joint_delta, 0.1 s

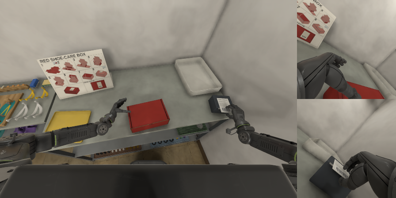R joints 10 71 -65 74 90 45 -6, 455 -517 82, 67 -5 -74, 74 -6 67, 24, tips 13 23 104, 17 58 105, 4 60 105, -10 61 103, -23 63 92. L joints 30 52 -86 93 89 38 49, 475 135 120, 37 -91 -18, -93 -37 -1, 81, tips 13 11 103, 18 -88 105, 3 -90 105, -10 -90 102, -23 -86 87. Torso joints 854. Base. Head 0 56. Camera 124 -1 712, 56 0 -83, 0 -100 0

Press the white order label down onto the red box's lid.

R500498500500501500497507t499495501i500503500m500500500r500500500l500500500 L508500487496500507506500t500500501i500499499m500500500r500500500l500499499 T501 B500500500 E501500
